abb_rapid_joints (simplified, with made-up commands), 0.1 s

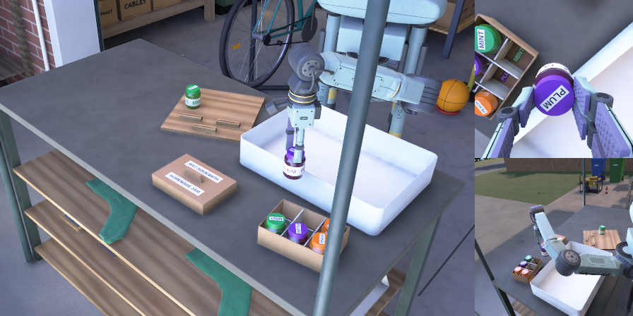R joints -34 111 71 86 68 110 9, 717 -111 192, -1 0 -100, -93 -38 1, 44. Torso joints 605. Base. Camera 1828 72 957, -78 -24 -58, -31 95 3
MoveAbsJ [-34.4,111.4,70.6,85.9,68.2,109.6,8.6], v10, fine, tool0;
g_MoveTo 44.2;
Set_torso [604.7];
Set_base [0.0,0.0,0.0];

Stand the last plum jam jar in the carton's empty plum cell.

MoveAbsJ [-33.6,110.9,72.6,77.9,71.9,110.4,16.9], v400, fine, tool0;
g_MoveTo 36.5;
Set_base [-0.3,-0.1,0.0];
